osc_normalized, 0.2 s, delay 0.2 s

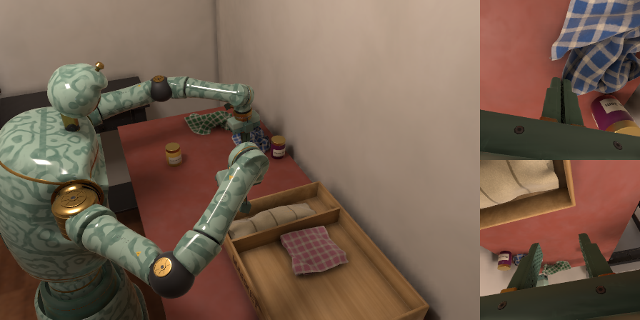R 505 -246 195, 0 56 -83, -100 0 0, 50. L 695 132 57, 9 0 -100, 99 10 9, 2. Base. Camera 239 -1020 906, 28 75 -60, 93 -35 -1

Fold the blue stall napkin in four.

[0.000, 0.000, 0.000, 0.000, 0.000, 0.000, 0.10, -0.060, -0.029, 0.172, 0.001, -0.044, 0.001, 0.95, 0.000, 0.000, 0.000]
